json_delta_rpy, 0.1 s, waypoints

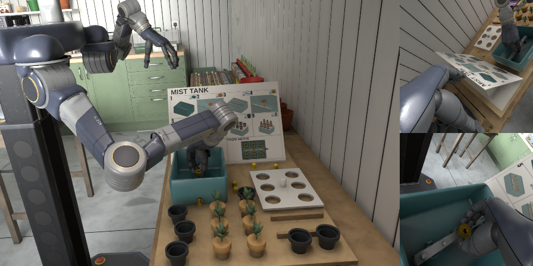R 435 -89 68, 1 0 -100, -60 80 -1, 23, tips 15 28 124, 23 66 125, 7 66 125, -10 40 64, -21 39 58. L 300 226 361, 0 0 -100, -92 40 0, 96, tips 15 12 123, 21 -106 124, 4 -106 125, -13 -107 122, -28 -104 102. Base. Camera 477 -1002 560, -3 93 -37, 100 1 -6

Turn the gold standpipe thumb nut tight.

{"right": {"rotation": {"roll": 0.0, "pitch": 0.0, "yaw": -33.4}, "grip": 0.08, "thumb": {"thumb_x": 1.1, "thumb_y": 11.9, "thumb_z": -3.2}, "index": {"index_x": -0.8, "index_y": -7.2, "index_z": -1.8}, "middle": {"middle_x": -0.9, "middle_y": -5.5, "middle_z": -2.5}, "ring": {"ring_x": 0.0, "ring_y": -0.1, "ring_z": -3.8}, "little": {"little_x": 1.2, "little_y": 1.0, "little_z": -3.5}}, "left": {"position": {"x": 0.6, "y": 0.1, "z": 0.2}, "rotation": {"roll": 0.2, "pitch": -0.2, "yaw": 0.0}}, "base": {"forward": 0.2, "left": 0.2, "turn_left": 0.0}}
